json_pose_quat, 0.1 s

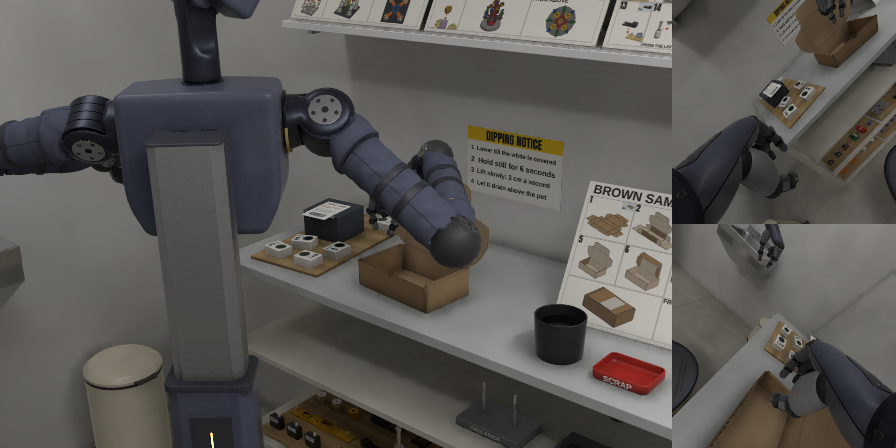R 290 -320 163, 9 11 -99, 57 81 14, 12, tips 16 28 125, 15 66 125, 7 44 74, -10 40 66, -21 39 60. L 359 175 164, 7 -11 -99, -56 81 -13, 20, tips 15 -22 124, 16 -71 126, 6 -43 75, -10 -40 66, -22 -39 59. Base. Camera -1560 -354 878, 93 7 -36, 6 -100 -4
{"right": {"position": [0.290, -0.320, 0.163], "rotation": [0.026, 0.300, 0.951, 0.065], "gripper": 0.012, "thumb": [0.016, 0.028, 0.125], "index": [0.015, 0.066, 0.125], "middle": [0.007, 0.044, 0.074], "ring": [-0.010, 0.040, 0.066], "little": [-0.021, 0.039, 0.060]}, "left": {"position": [0.359, 0.175, 0.164], "rotation": [0.018, -0.298, 0.952, -0.064], "gripper": 0.020, "thumb": [0.015, -0.022, 0.124], "index": [0.016, -0.071, 0.126], "middle": [0.006, -0.043, 0.075], "ring": [-0.010, -0.040, 0.066], "little": [-0.022, -0.039, 0.059]}, "base": [0.000, 0.000, 0.000]}

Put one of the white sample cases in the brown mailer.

{"right": {"gripper": 0.013, "thumb": [0.015, 0.028, 0.125]}, "left": {"thumb": [0.015, -0.023, 0.124], "index": [0.015, -0.071, 0.125], "ring": [-0.010, -0.040, 0.065], "little": [-0.021, -0.039, 0.059]}, "base": [0.003, 0.000, -0.129]}
